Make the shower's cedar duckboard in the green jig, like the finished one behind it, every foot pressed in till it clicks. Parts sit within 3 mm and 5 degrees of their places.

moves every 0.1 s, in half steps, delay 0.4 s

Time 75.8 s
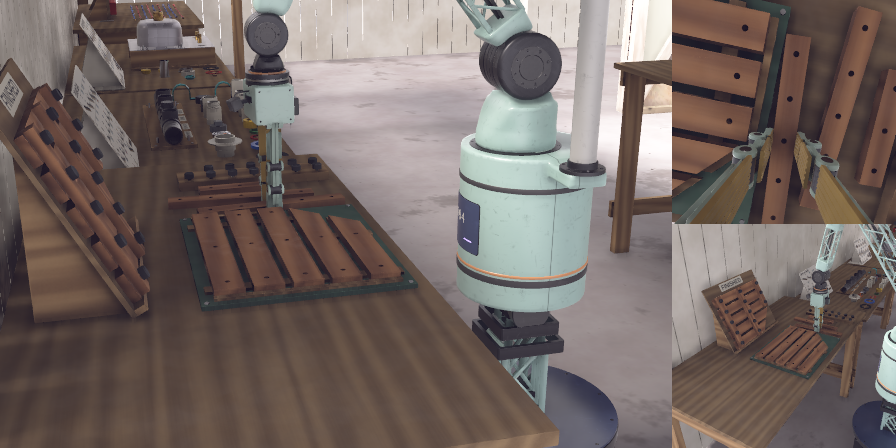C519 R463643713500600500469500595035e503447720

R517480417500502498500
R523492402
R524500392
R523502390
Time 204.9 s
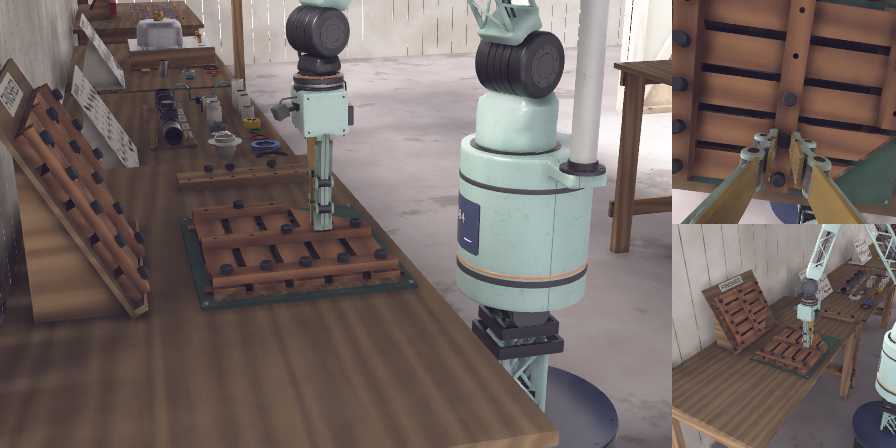C519 R490637654500600500476500597020e525443681

R500512500
R500504500
R500500500
R500496500
hold
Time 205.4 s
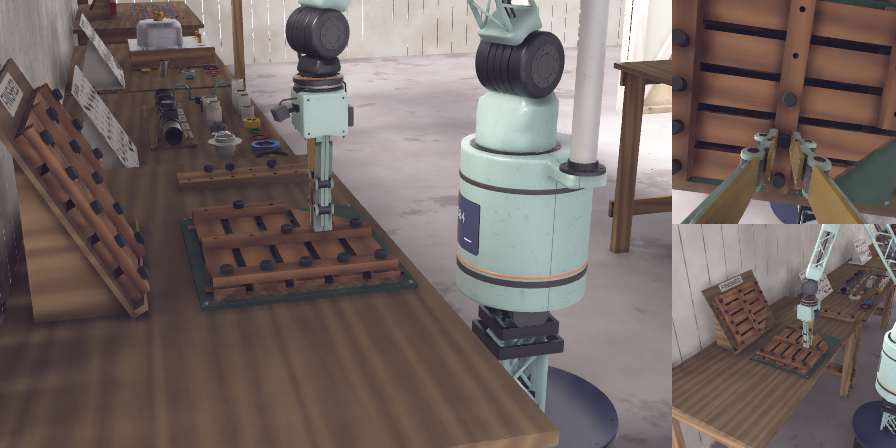C519 R490637654500600500476500597020e525443681

hold
hold
R500498500
R500500500500500500514
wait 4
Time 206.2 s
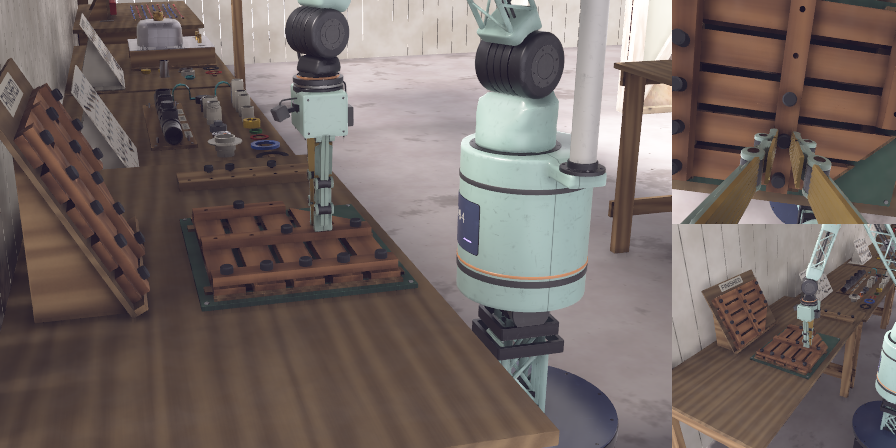C519 R490637654500600500476500597020e525443681

hold
hold
hold
R500494500
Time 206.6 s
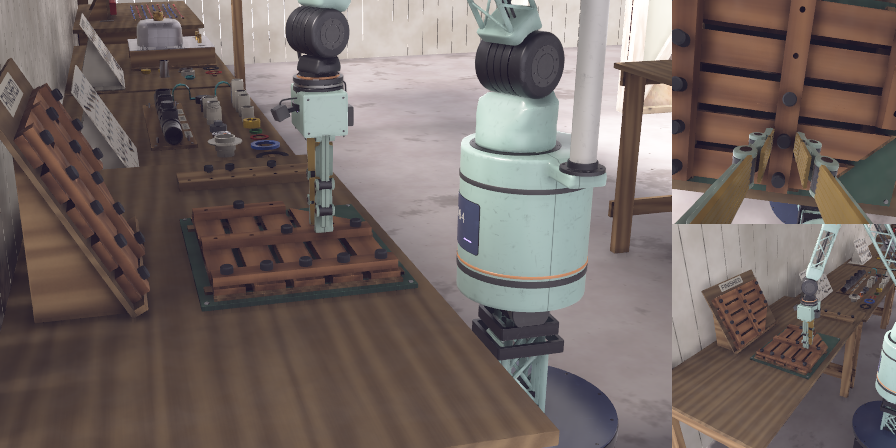C519 R490637654500600500476500597034e525443682

R498486500
R495476509
R491472519
R481474539
R472480558
R462490580
R458498593
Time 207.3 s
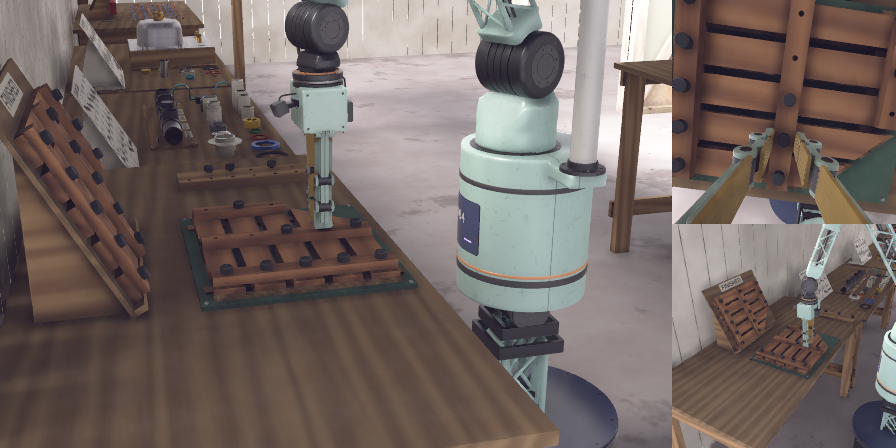C519 R490634655500600500476500597034e528441685

R453500599
R451500602
R452500604
R452502604
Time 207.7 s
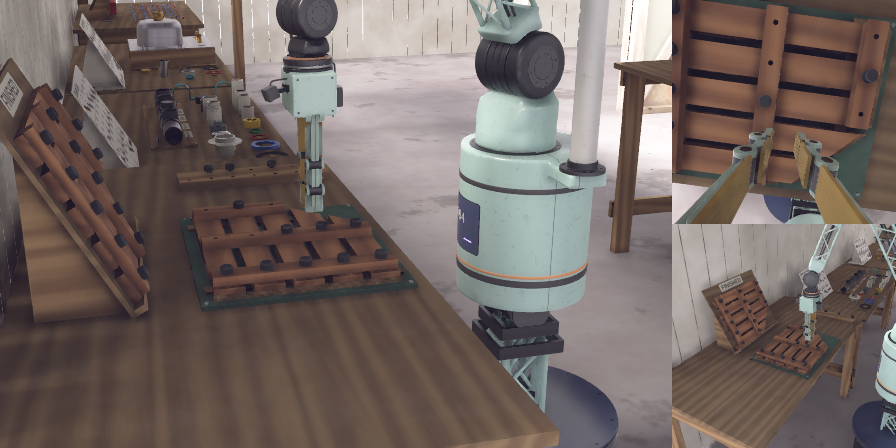C519 R483630668501600499476501597034e525438696

R452500604
R450500604
R450500604
R450502604
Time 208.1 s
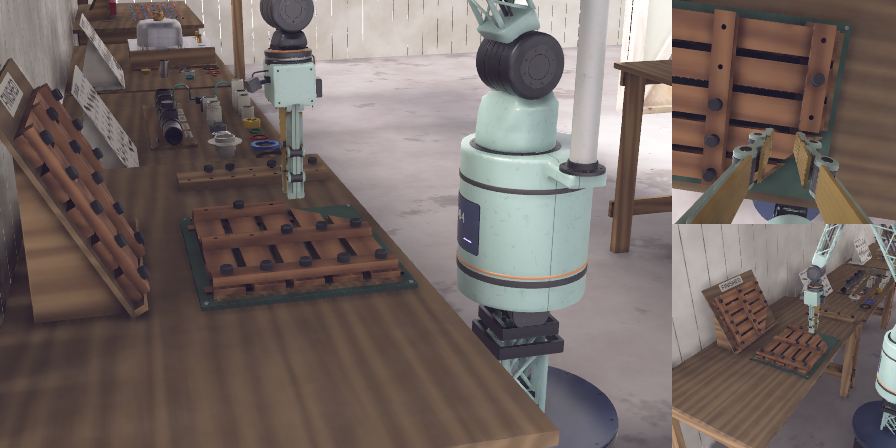C519 R474630688501600498476502597034e519439709

R452502604
R452502604
R452500604
R450500604
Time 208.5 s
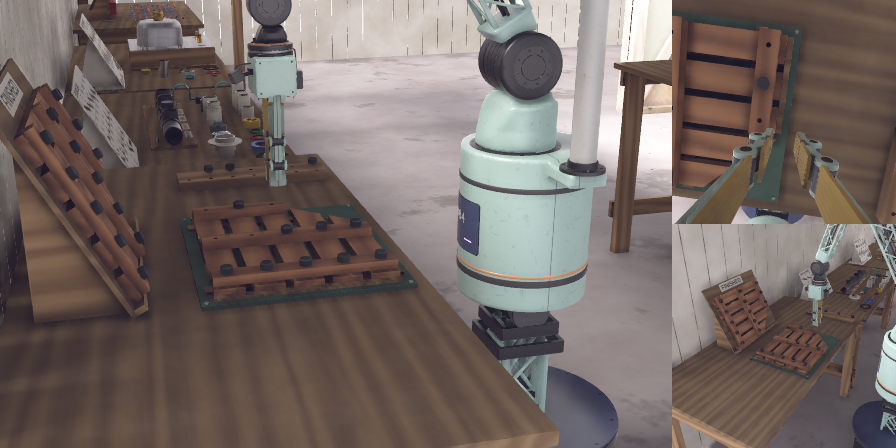C519 R463630709501600498476502597034e514440723

R450500604
R450502604
R452502604
R451502602
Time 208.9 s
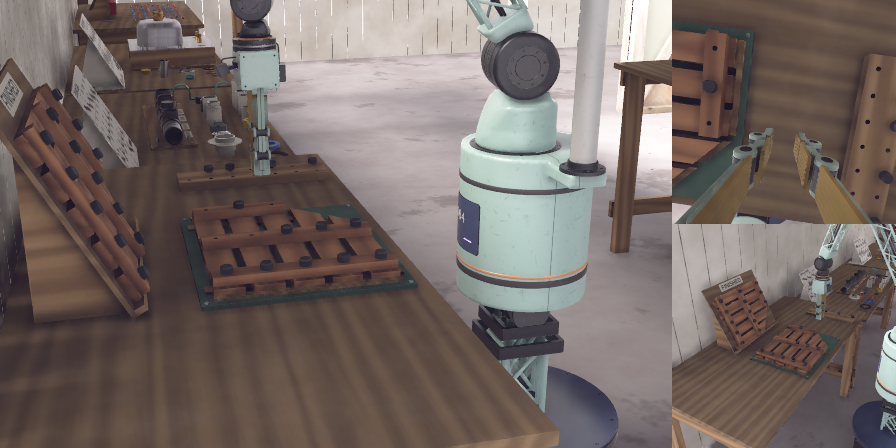C519 R454630730501600498476502597034e509442735

R454500595
R458502589
R465506571
R471512556
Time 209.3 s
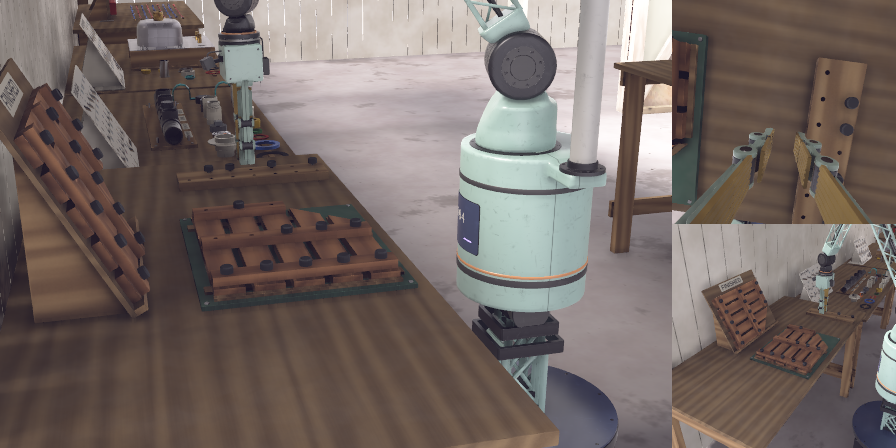C519 R444630751501600498476502597034e504445748

R481518537
R487520524
R493518511
R497514505
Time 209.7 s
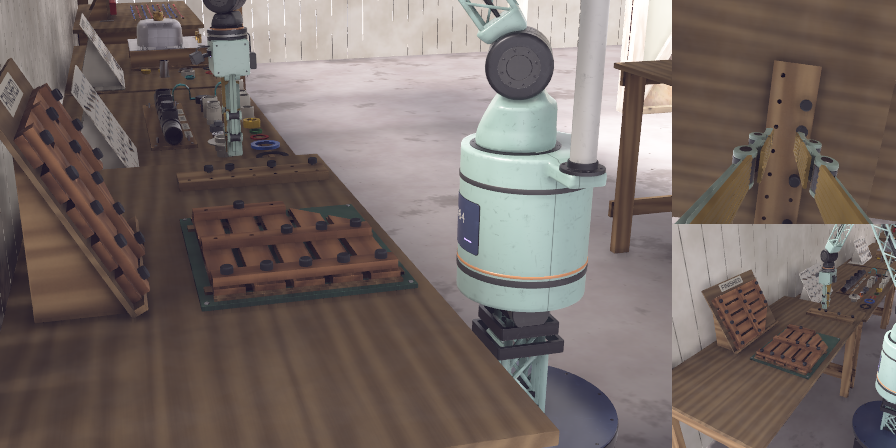C519 R436630768501600498476502597034e500449756

hold
R500502498
hold
hold
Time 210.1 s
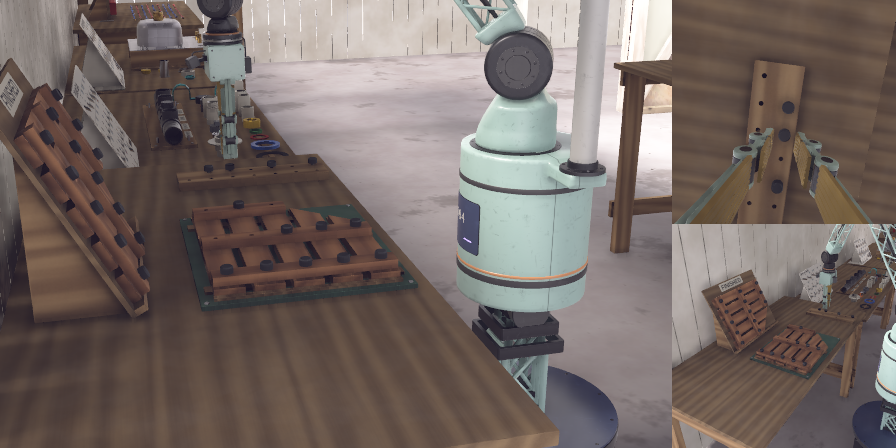C519 R434634772501600499476501597034e497452758

R500514500
R500526500
R500530500
R500522500
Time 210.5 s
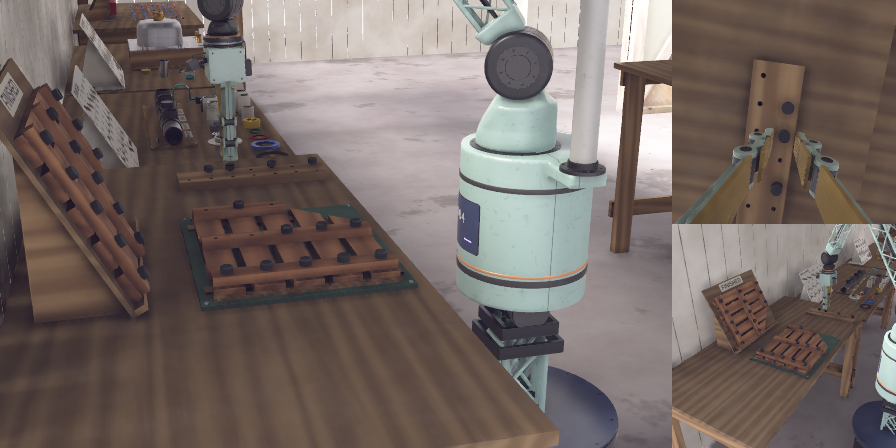C519 R434635772500600500476500597034e497452758

R500514500
R500510500
hold
hold
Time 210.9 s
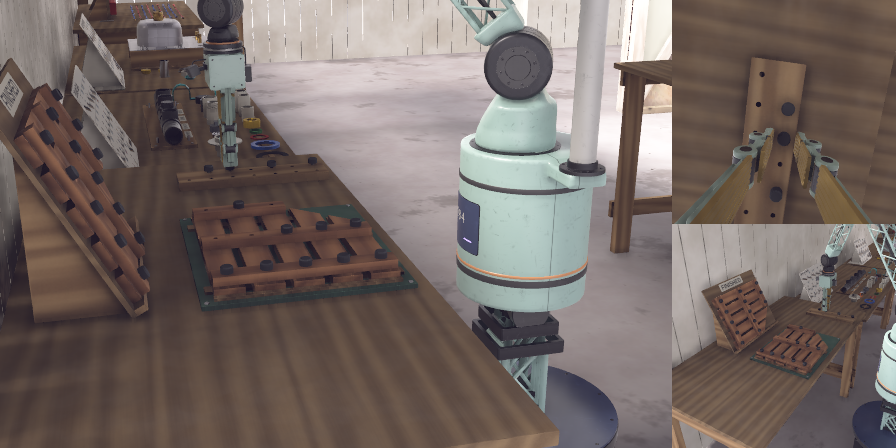C519 R434639772500600500476500597034e494454759

hold
R500500500500500500465
hold
hold
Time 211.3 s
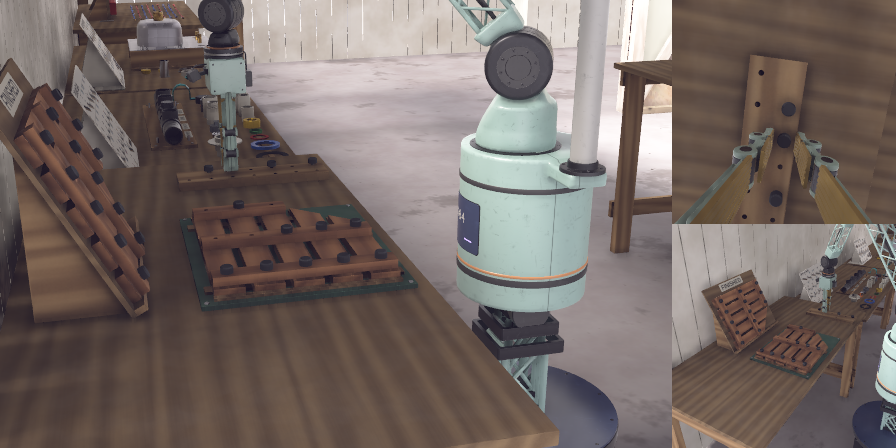C519 R434641772500600500476500597034e493455759

hold
hold
hold
hold
hold
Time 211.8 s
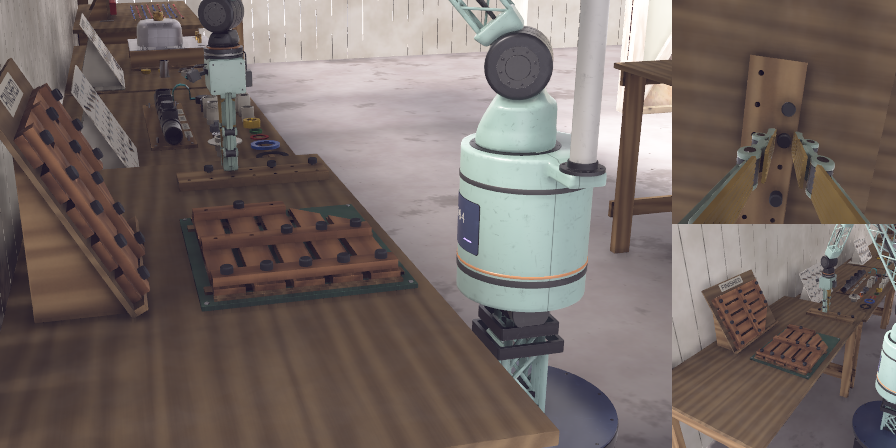C519 R434641772500600500476500597021e493455759

R500488500
R500476500
R500460500
R500452500
R503444492
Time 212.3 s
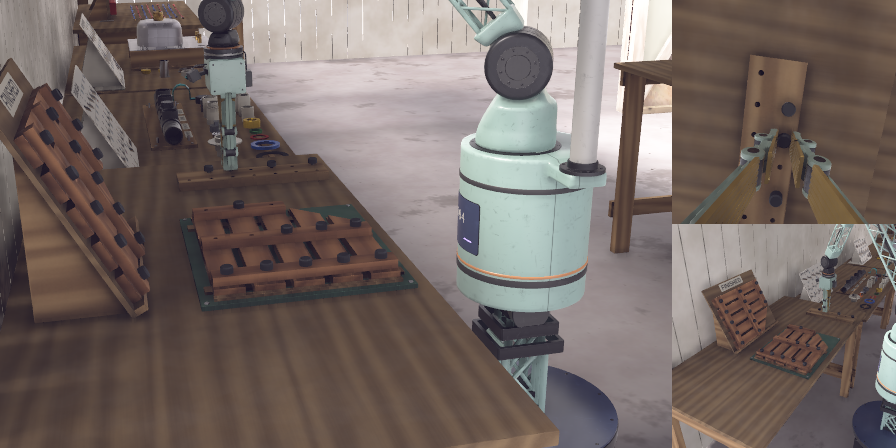C519 R434640772500600500476500597020e493455759

R503444479
R506456459
R512468440
R517484417
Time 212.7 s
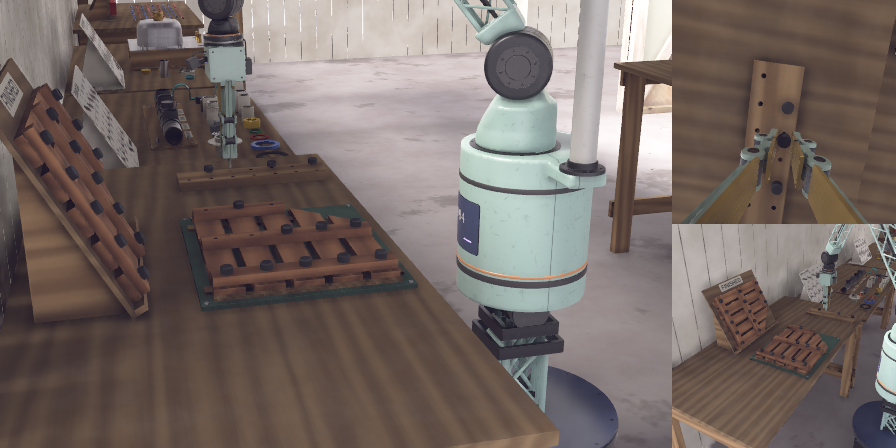C519 R434631772500600500476500597020e500449757

R521494400
R522502392
R522502392
R522500392
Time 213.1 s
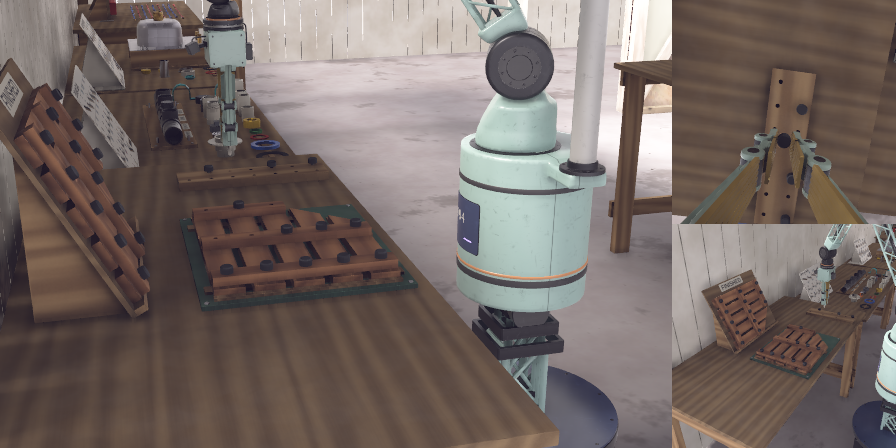C519 R436623760500600501476499597020e506444749

R521500390
R523500390
R523502390
R521502390
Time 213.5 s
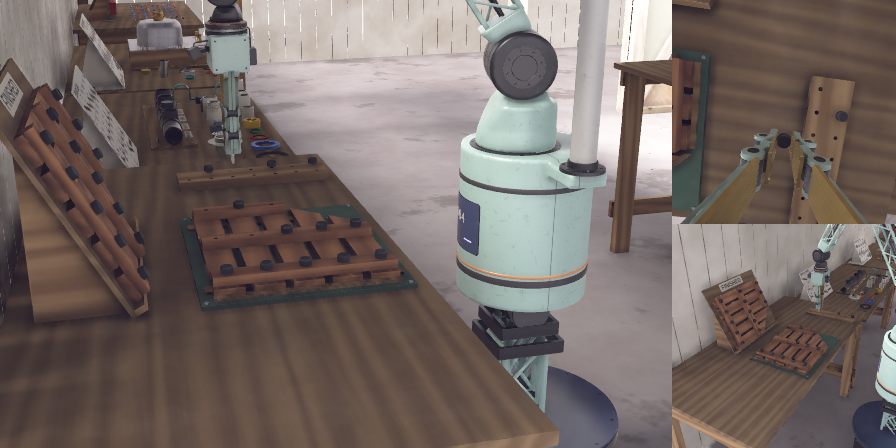C519 R440624738500600502476498597020e508442736

R521502390
R521500390
R521500390
R521500390
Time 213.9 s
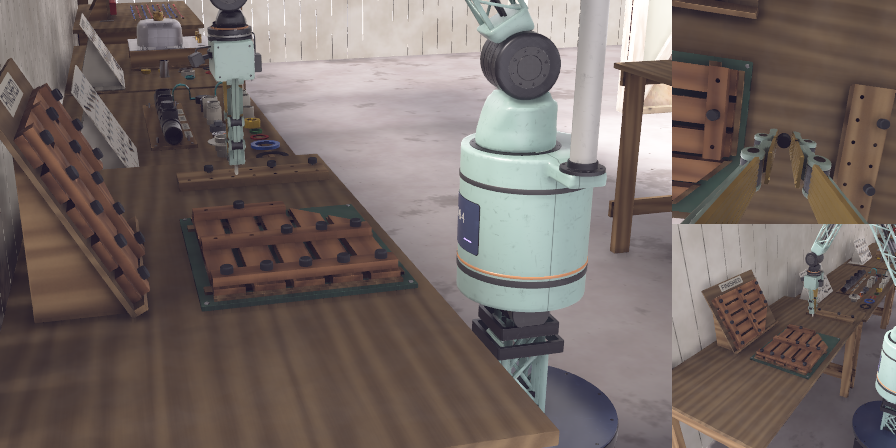C519 R445624715500600502476498597020e511441723

R521502390
R521500390
R521502390
R521502390
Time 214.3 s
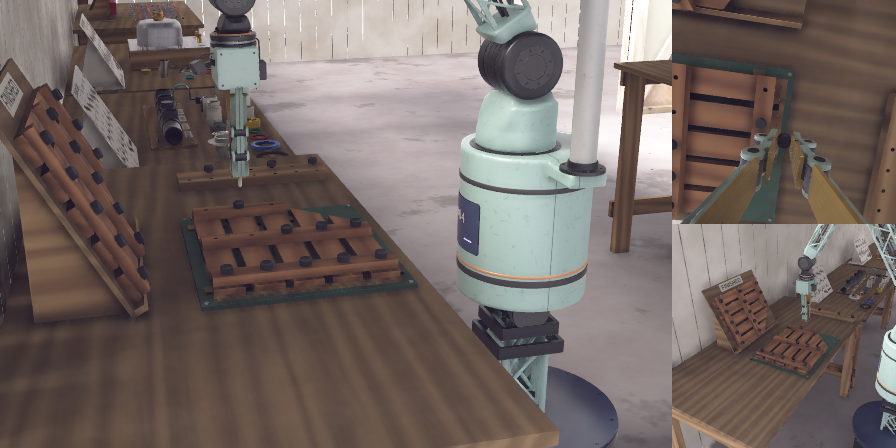C519 R449624693500600502476498597020e513441711

R522502392
R520500398
R518500409
R514506423
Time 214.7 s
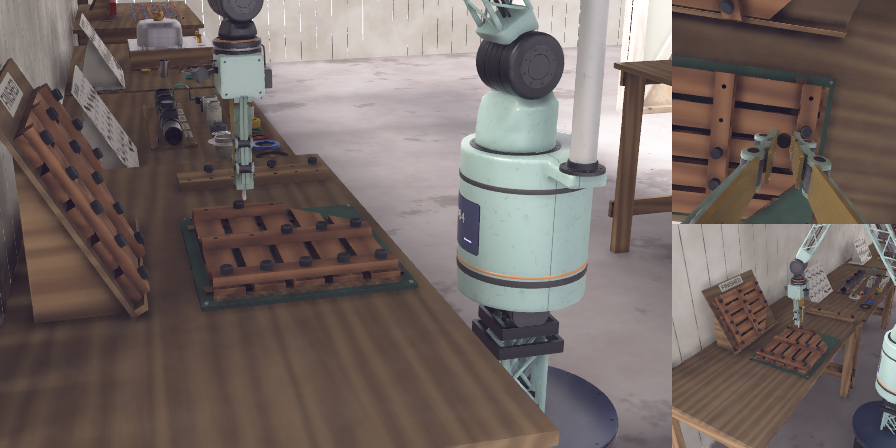C519 R453624671500600502476498597020e516443698

R510512440
R506518459
R503520475
R503520490
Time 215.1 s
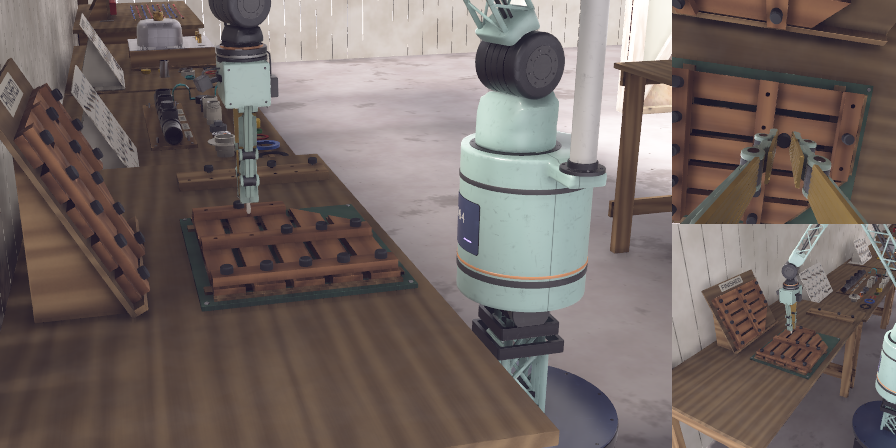C519 R457624652500600502476498597020e518445688

R502516498
hold
hold
hold
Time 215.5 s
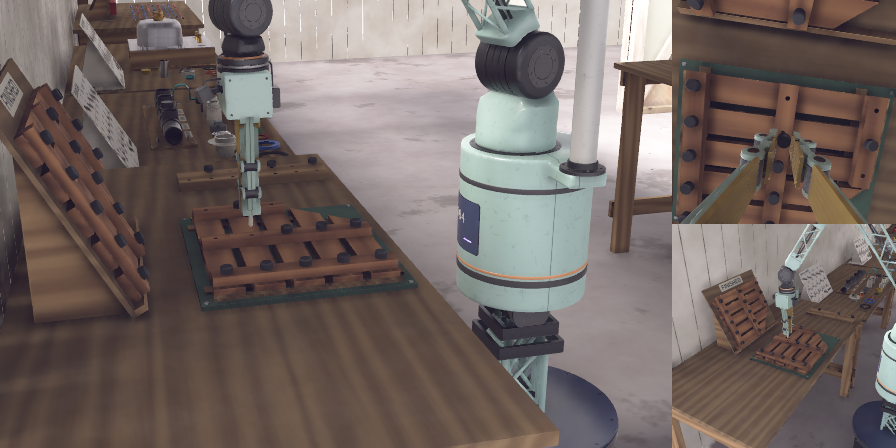C519 R458628646500600501476499597020e516448684

hold
R500508500
R498514498
R498518498
R500516500
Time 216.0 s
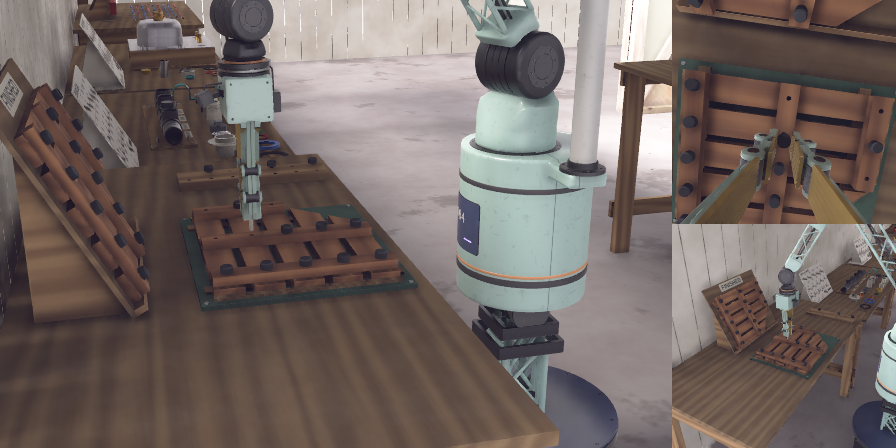C519 R458629646500600500476500597020e515448684

R500520500
R500524500
R500528500
R500530500
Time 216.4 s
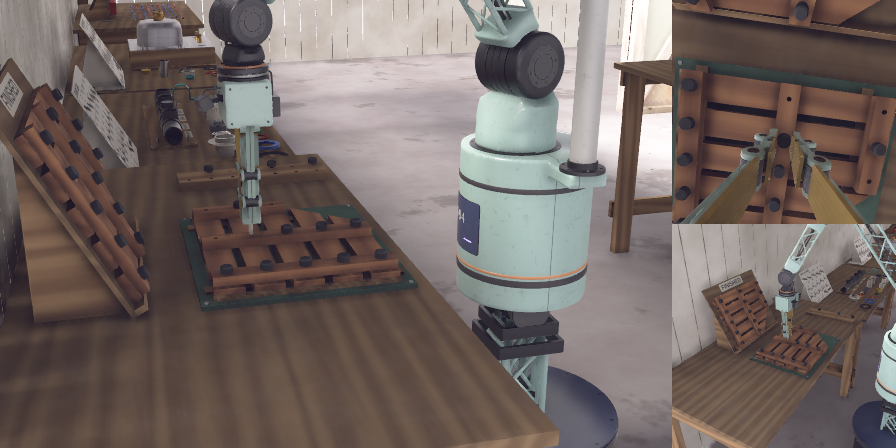C519 R458631646501600500476500597020e513450682

R500530500
R500534500
R500524500
hold
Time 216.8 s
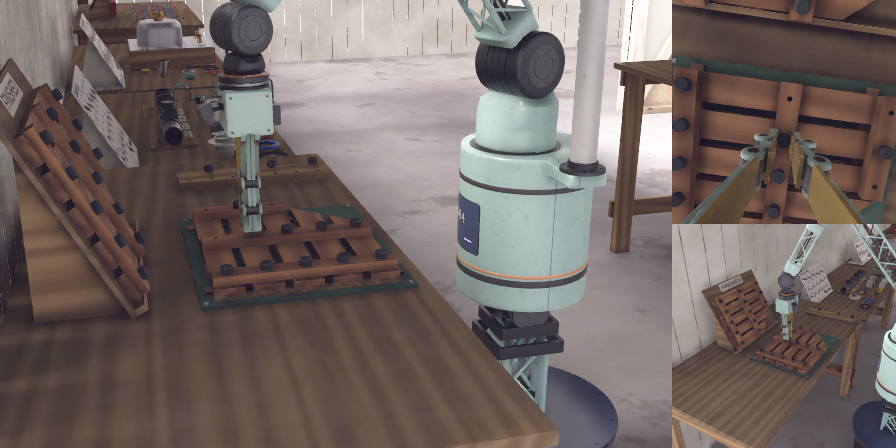C519 R458635646500600500476500597020e511452681

hold
R500512500
R500504500
R500500500
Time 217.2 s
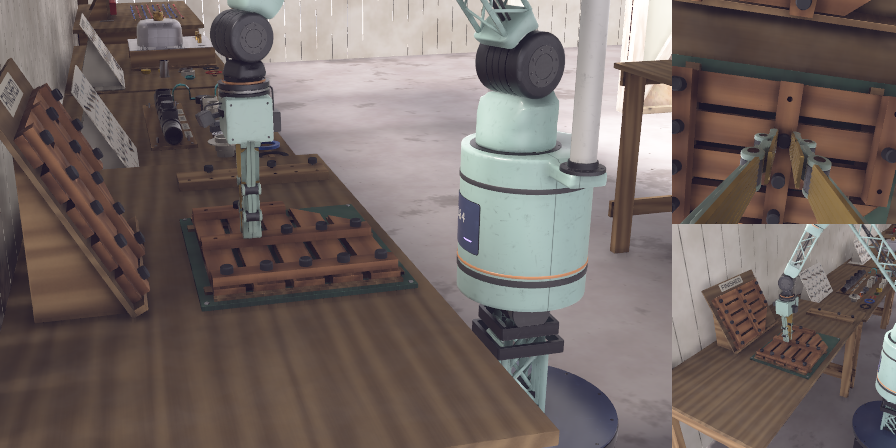C519 R458637646500600500476500597020e510453680

R500496500
hold
hold
R500498500
R500500500500500500514
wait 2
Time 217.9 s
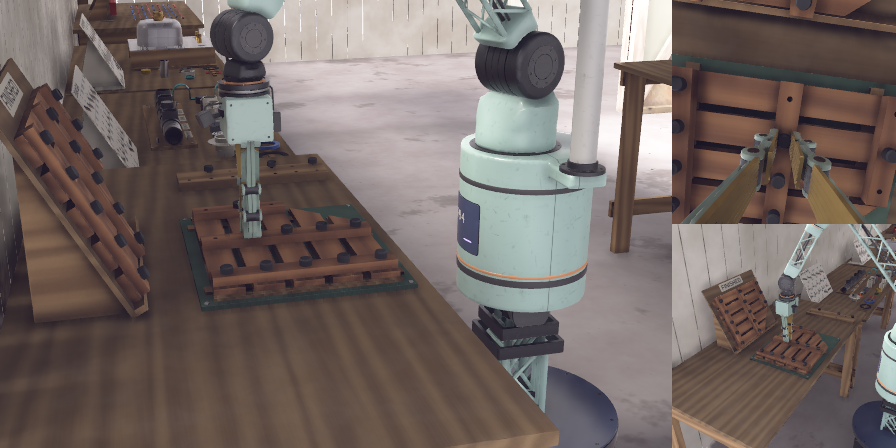C519 R458637646500600500476500597020e510453680

hold
hold
hold
R500494500
R500486502
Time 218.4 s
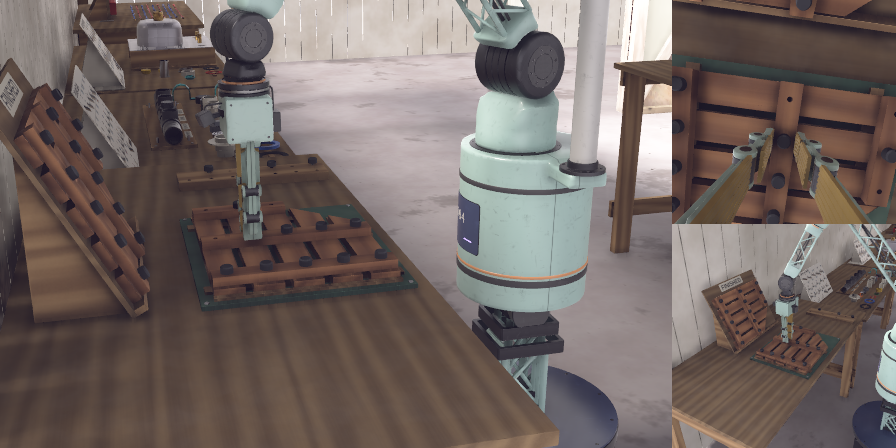C519 R458637646500600500476500597034e510453680

R497474510
R495470521
R487474540
R482480559
R475488580
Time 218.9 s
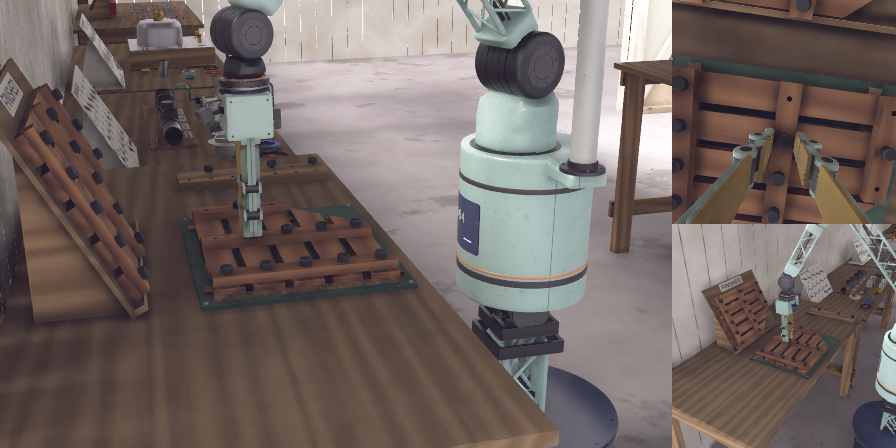C519 R458634646500600500476500597034e512451682

R473496595
R468502603
R468502607
R468500607
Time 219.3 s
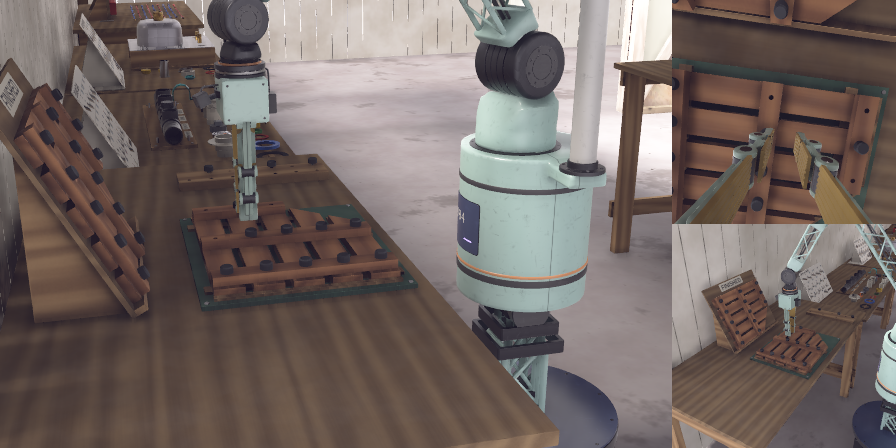C519 R455630658500600500476500597034e512447690

R466500608
R466498608
R466500608
R468500607
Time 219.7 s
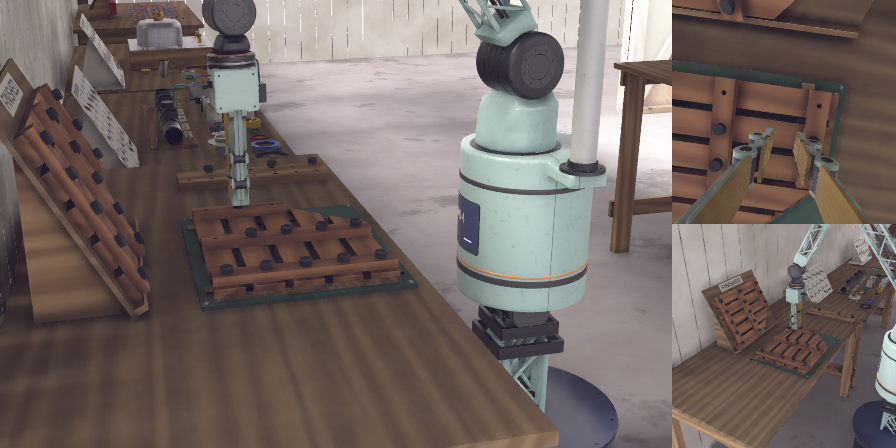C519 R448630679501600499476502597034e508446703

R466500606
R466500608
R466500608
R468500607
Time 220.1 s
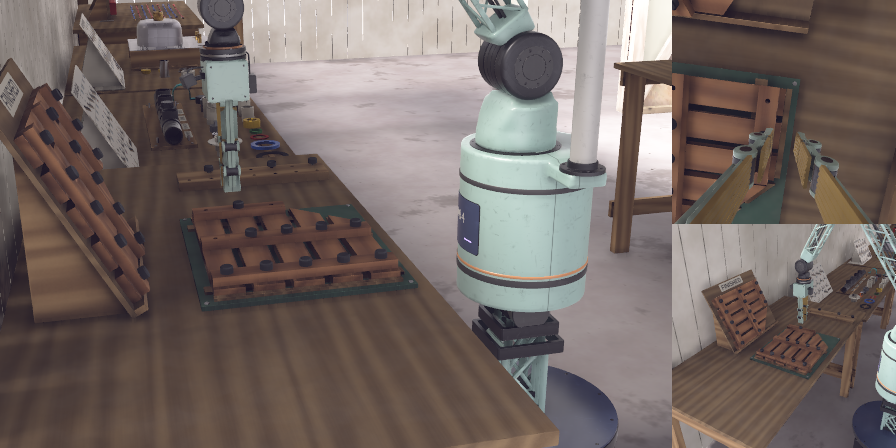C519 R442630701501600498476502597034e504446716

R468500607
R466502608
R466502608
R466500608
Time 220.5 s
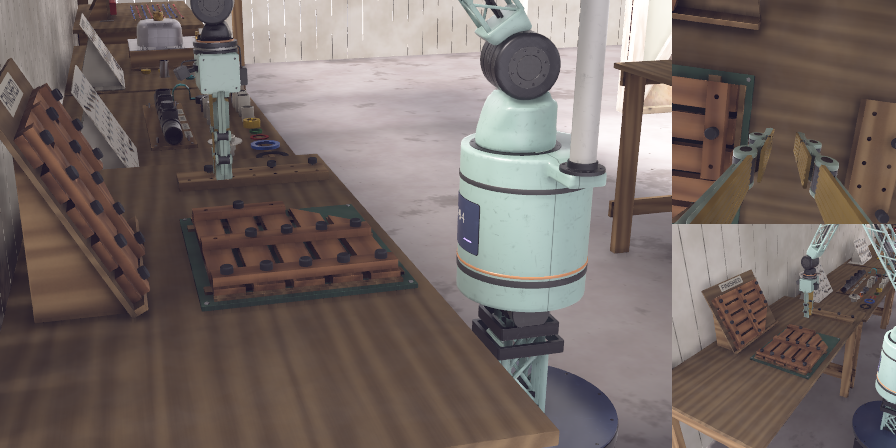C519 R435630723501600498476502597034e501447729

R466500606
R469500599
R472502589
R478506574
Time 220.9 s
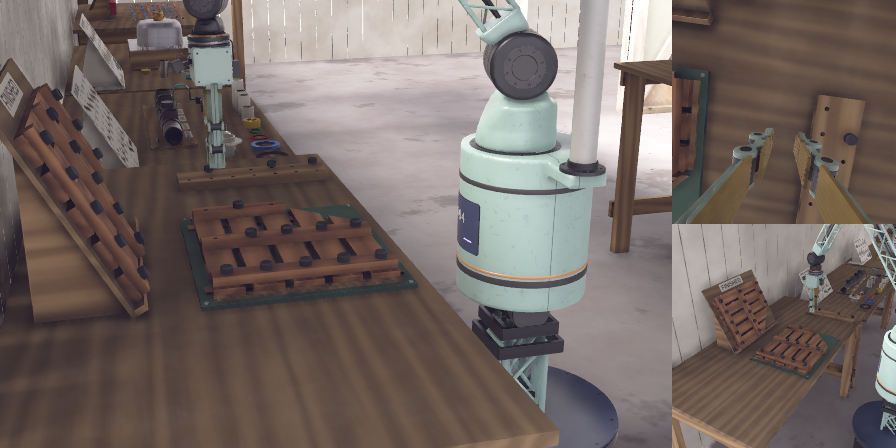C519 R429630745501600498476502597034e497450742

R482510557
R487516538
R491520523
R495520511
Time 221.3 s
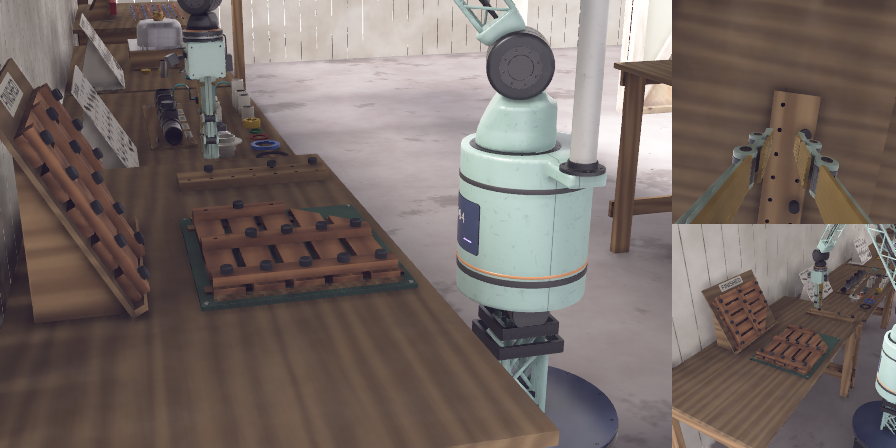C519 R424630763501600498476502597034e495453753

R499514504
hold
hold
hold
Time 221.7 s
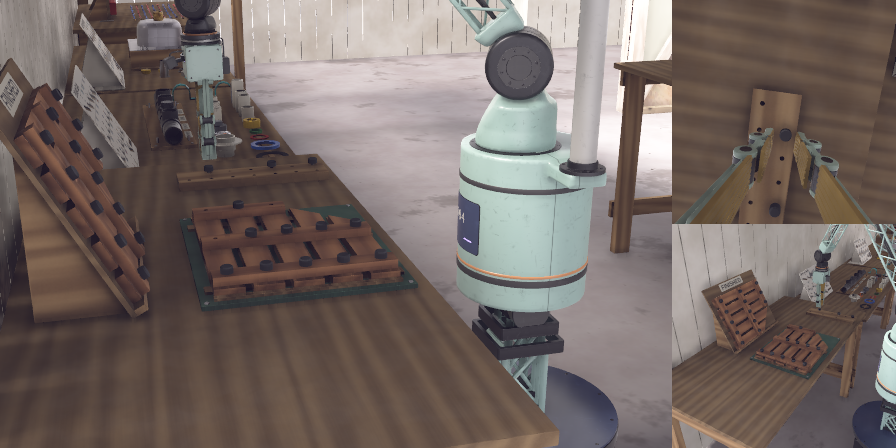C519 R422634769501600499476501597034e492456756

R500514500
R500528500
R498530500
R500522500
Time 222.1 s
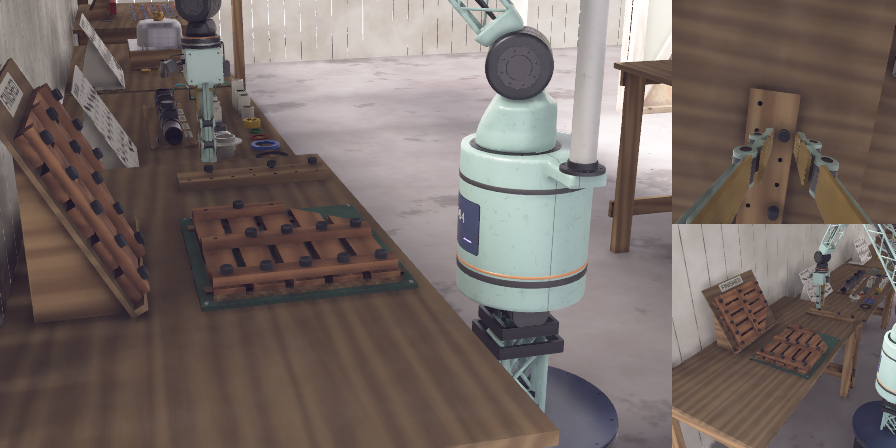C519 R422635769500600500476500597034e491456756

R500512500
R500508500
hold
R500500500500500502465
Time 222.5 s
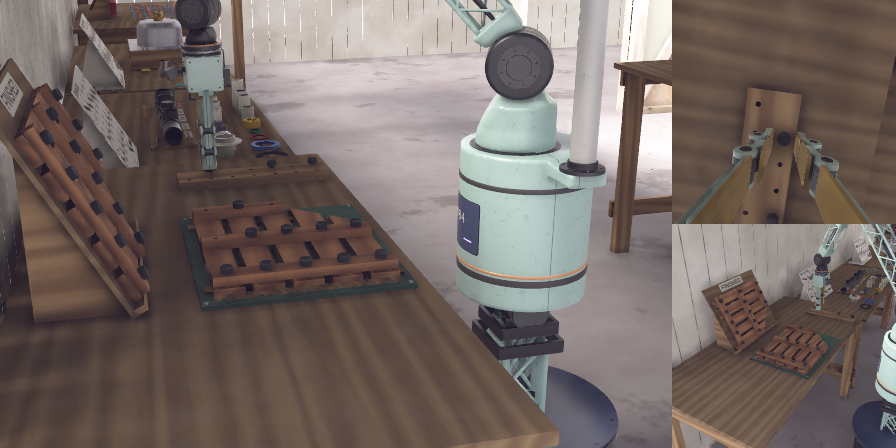C519 R422640769500600500476500597034e488459756

R500500500
R500500500500500500500
hold
hold
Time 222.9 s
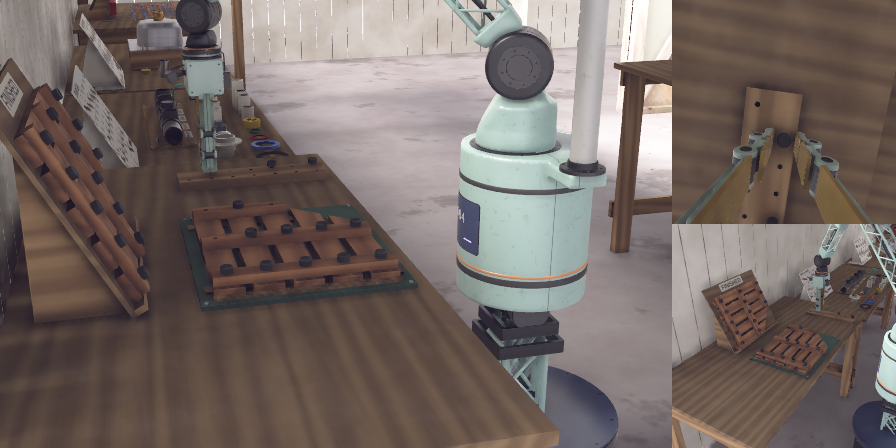C519 R422641769500600500476500597034e488459756

hold
hold
hold
hold
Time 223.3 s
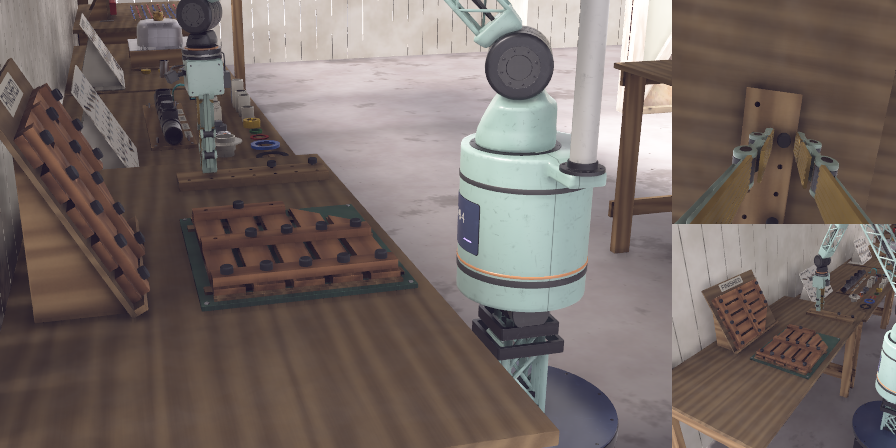C519 R422641769500600500476500597029e488459756

hold
R500490500
R500476500
R500460500
R500450498
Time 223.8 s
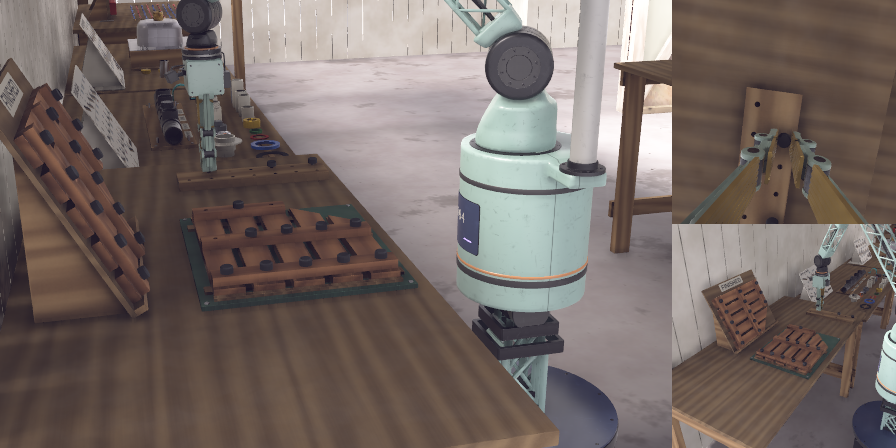C519 R422641769500600500476500597020e488459756

R503444490
R503444479
R506456459
R510470438
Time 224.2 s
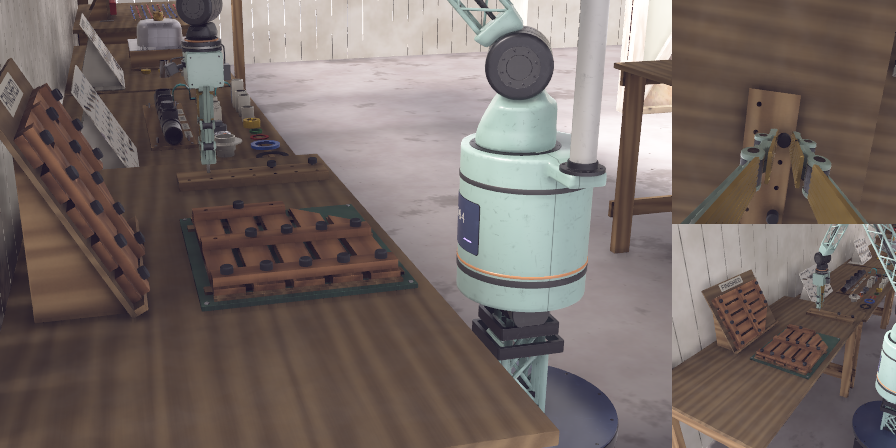C519 R422634769500600500476500597020e492455756

R515486415
R515496401
R518500393
R519500390
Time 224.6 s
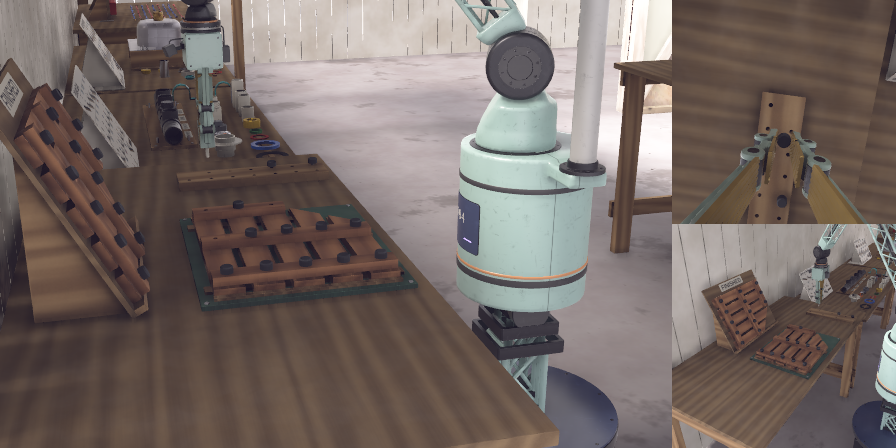C519 R423624761500600500476499597020e499449750

R519500390
R519502390
R517502391
R517500391
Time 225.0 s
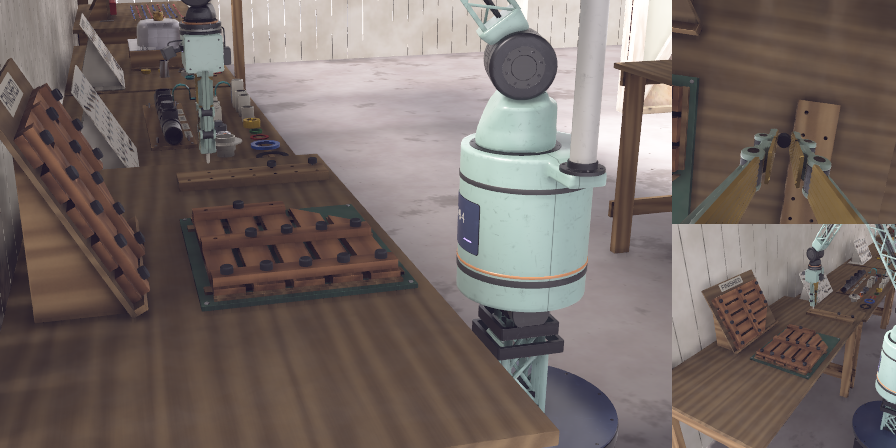C519 R426624740500600502476498597020e501447737

R517500389
R519500388
R517500389
R517500389
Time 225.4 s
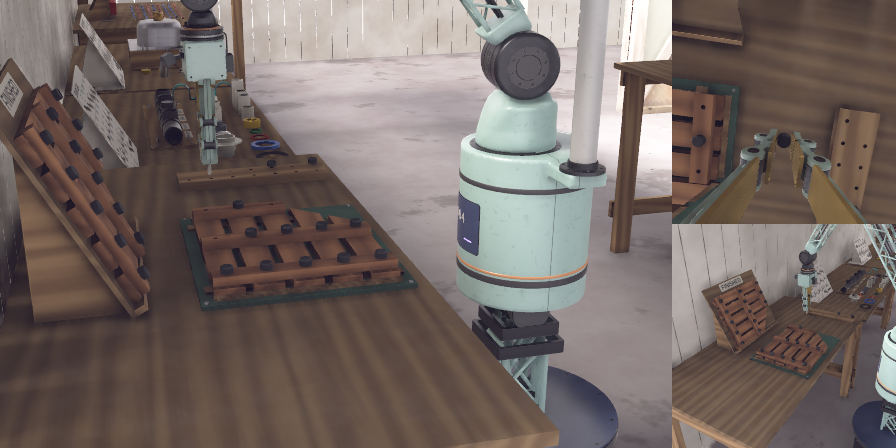C519 R430624718500600502476498597020e503446725

R517500389
R517500391
R517500391
R517502391
